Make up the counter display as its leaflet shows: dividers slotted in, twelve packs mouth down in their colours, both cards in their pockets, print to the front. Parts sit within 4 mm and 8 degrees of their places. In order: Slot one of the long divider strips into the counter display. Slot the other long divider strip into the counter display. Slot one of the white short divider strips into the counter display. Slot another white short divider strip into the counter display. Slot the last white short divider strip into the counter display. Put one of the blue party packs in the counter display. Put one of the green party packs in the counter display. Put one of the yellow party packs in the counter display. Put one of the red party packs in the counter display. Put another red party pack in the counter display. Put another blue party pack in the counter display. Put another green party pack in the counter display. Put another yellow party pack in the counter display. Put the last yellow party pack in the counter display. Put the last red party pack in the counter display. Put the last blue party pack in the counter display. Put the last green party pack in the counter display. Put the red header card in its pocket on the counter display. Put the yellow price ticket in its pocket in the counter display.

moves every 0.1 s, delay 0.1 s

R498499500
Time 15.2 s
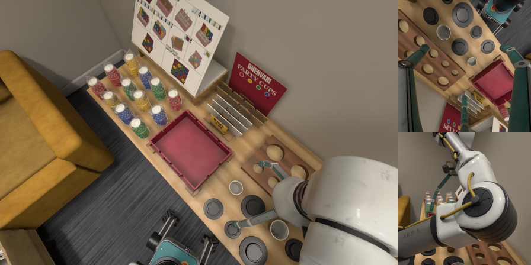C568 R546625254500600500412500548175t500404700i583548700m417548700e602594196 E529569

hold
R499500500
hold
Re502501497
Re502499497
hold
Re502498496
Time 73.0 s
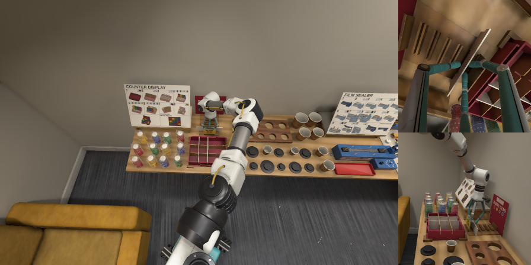C559 R521790431500600493497493400023t500482699i515509699m485509699e556661369 E441560

Rt500504500i497498500m503498500
hold
Rt500504500i497498500m503498500
Rt500504500i497498500m503498500
Rt500504500i497498500m503498500
Rt500504500i497498500m503498500
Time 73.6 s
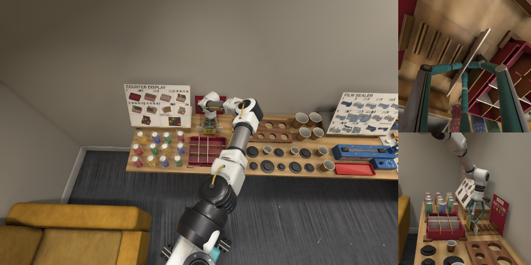C559 R521790431500600493497493400014t500487699i512507699m488507699e556661369 E441560

Rt500504500i497498500m504498500
Rt500504500i497498500
Rt500499500i496498500m504498500
Rt500499500i501500500m504497500
Ri501500500m504497500
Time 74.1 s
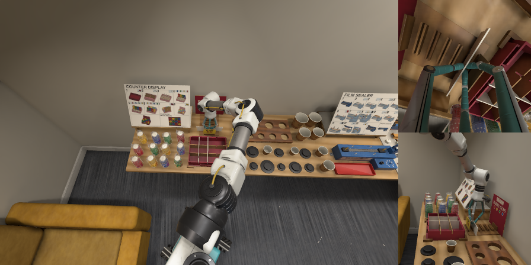C559 R521790431500600493497493400005t500490700i507505700m493505700e556661370 E441560

Rm504497500
R500493497t500509497i489493496m510493495
R501482497t500518493i477487490m521487489
R501466495t500525489i469482484m529482483
R501450492m528483483
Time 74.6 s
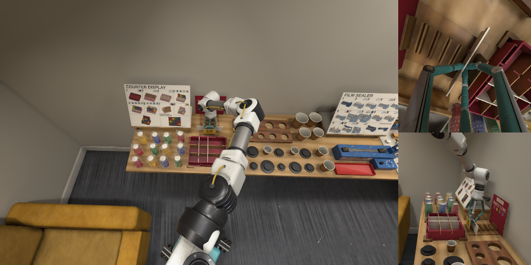C559 R521787431500600493497493400000t500492699i505503698m496503699e557660369 E441560

R503448484500507499500m528483483
R506456472500521499500
R509473460500536498500
R512486453499547498500
R513495450499553498500e534495475
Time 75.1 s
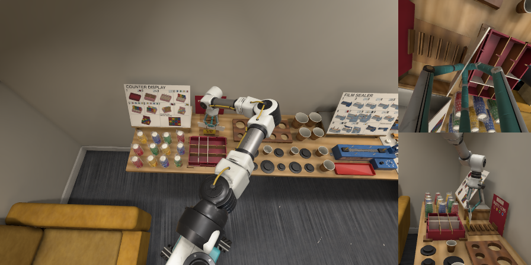C559 R523770422499600494471494404000t500493698i504503698m497503699e571653362 E441560

R514498449499556498500e533497473
R513499448499557498500e531499473
R514499448498556498500
R513500449498555498500
R513503450498554498500
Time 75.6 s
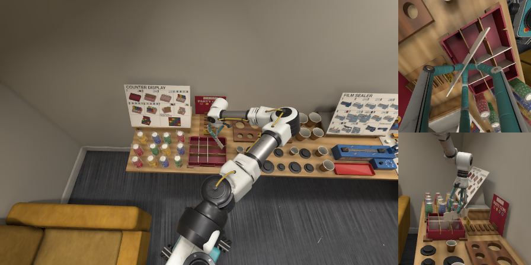C559 R529770399498600494407496464000t500493698i504503698m497503699e588649348 E441560

R510506457498544498500e516494481
R507511469498527499500
R504511484
R501507494
R500502498
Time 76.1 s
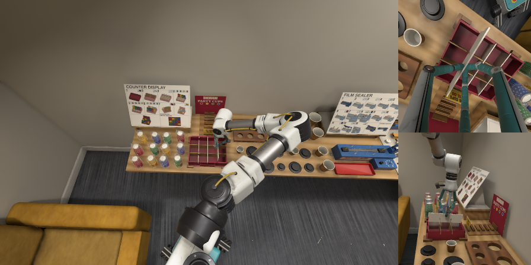C559 R532773387497600493400497503000t500493698i504503698m497503699e592646343 E441560

R499500499500500500500
R500499498
hold
R499503499
R498510501499500499500
R497518501499500498500
R498522501
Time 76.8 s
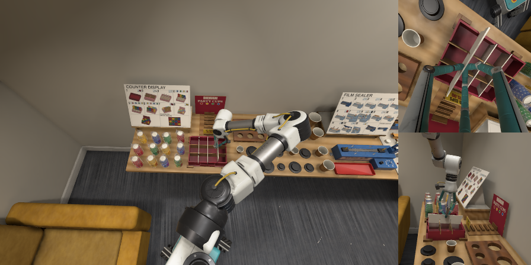C559 R532775387497600493400497503000t500493698i504503698m497503699e591647344 E441560

R499521501
R500517504
R500515503502501500500
R499514499504501500500
R499516494506500500500
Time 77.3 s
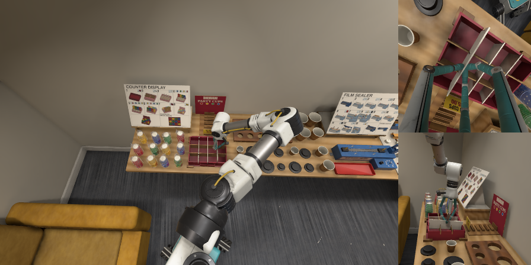C559 R532784389498600492400499503000t500493698i504503698m497503699e586649350 E441560

R499518495506500500500e497506504
R500517496e494507506
R499510497502500500500
R499503498
hold
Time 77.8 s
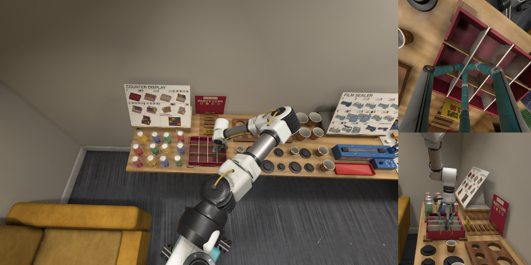C559 R532791387499600499400499503000t500493698i504503698m497503699e585650351 E441560

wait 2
Rt500517493i479487489m521487489
Rt500506498i492496497m507495497
Rt500499500i501500500m499500500
Rt500499500i501500500m499500500
Rt500498500i502501500m499501500
Rt500498500i502501500m499501500
Rt500495500i506503500m494503500
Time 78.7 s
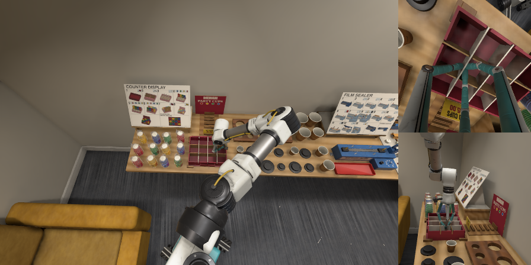C559 R532791387498600499400499503004t500490699i507505699m495505699e585650351 E441560

Rt500492500i507504500m489505500
Rt500494500m491504500
Rt500498501i504502501
R500498499t500500501m497501501
R500493499m497501501
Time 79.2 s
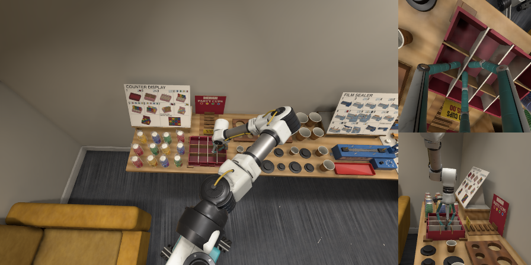C559 R532791387498600499400499503020t500483699i514509699m487508699e585650351 E441560

R500486499m496501501
R500477499
R499472499m500499500
R500474498m501499500
R500480498
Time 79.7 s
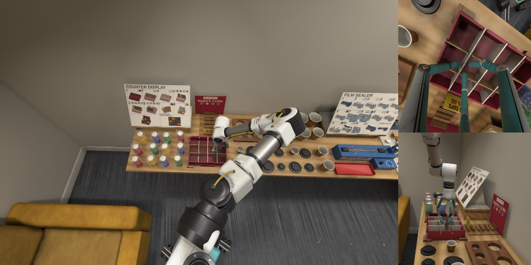C559 R532783387498600499400498503023t500483700i515509700m484509700e588648348 E441560

R500488498
hold
hold
hold
R499489499t500497500i502501500m498502500e505502495
R498478499t500492500i507504500m493504500
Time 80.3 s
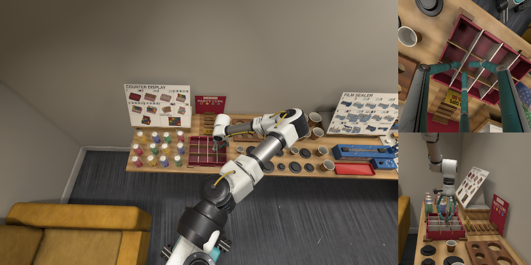C559 R532779387499600499400499503022t500483700i515509700m485508700e590646345 E441560

R492465499t500487500i512506500m489507500
R483461498t500484500i515508500m486508500
R466469500t500488500m489507500
R450482500
R439494501e470517534
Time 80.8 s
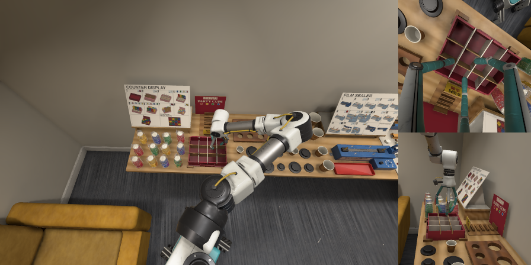C559 R527768388498600499400498503057t500465700i530517700m470517700e592646343 E441560

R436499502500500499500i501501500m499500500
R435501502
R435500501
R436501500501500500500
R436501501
